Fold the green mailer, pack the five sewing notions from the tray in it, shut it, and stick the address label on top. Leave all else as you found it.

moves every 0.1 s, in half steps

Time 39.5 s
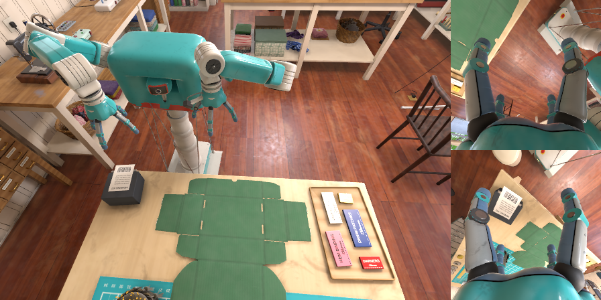C554 R405626364500600500599500487126t500427623i572500623m500572623r428500623e353579415 L487627379500600499401500513126t500573623i573500623m500427623r427500623e543607409

R499498502 L499498502
R499492502 L501492503
R501480503e500486500 L501480503e501482503
R501464503e500472500 L499466502e501464504
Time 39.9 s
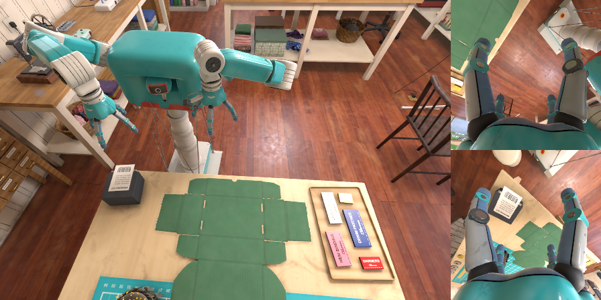C554 R405623364500600500599500487126t500427623i572500623m500572623r428500623e353578415 L487625379500600499401500513126t500573623i573500623m500427623r427500623e543606409

R501452504e500462500 L499454504e501456504
R499446504e502460501 L501446504e497456501
R499448502e502460501 L499446502e498456499
R502452501e502460501 L500450500e498456499
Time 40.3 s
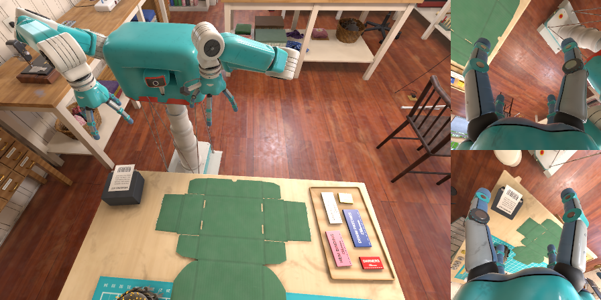C554 R405613365500600500599500487126t500427623i572500623m500572623r428500623e353569415 L487614379500600499401500513126t500573623i573500623m500427623r427500623e543596409

R502454501e502460501 L500454500e499456502
R499452502e500460500 L501454503e499458502
R499456502e498462499 L501456503e499460502
R499456502e500460500 L499456502e500460500
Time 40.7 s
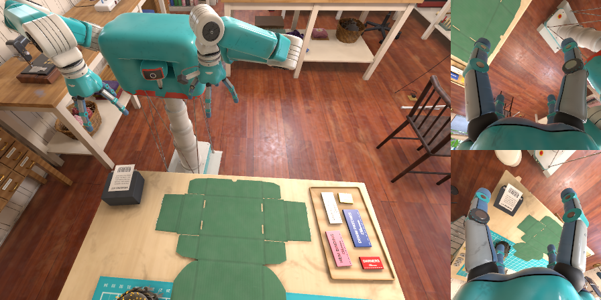C554 R405603364500600500599500487126t500427623i572500623m500572623r428500623e354561415 L487605379500600499401500513126t500573623i573500623m500427623r427500623e543587409

R499456502e500460500 L499456502e500458500
R499456502e500462500 L499456502e500458500
R501460503e499464497 L499460502e501460503
R501472503e495468496 L499470502e503466503
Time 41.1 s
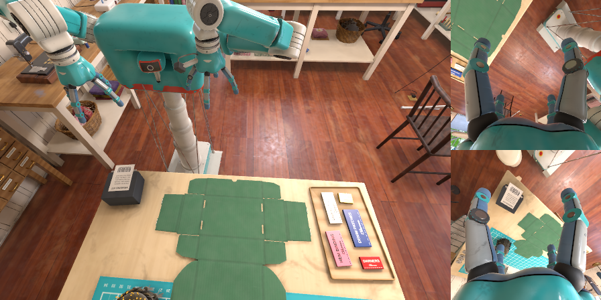C554 R405595364500600500599500487126t500427623i572500623m500572623r428500623e354552415 L487597379500600499401500513126t500573623i573500623m500427623r427500623e543578409

hold
hold
hold
hold
hold
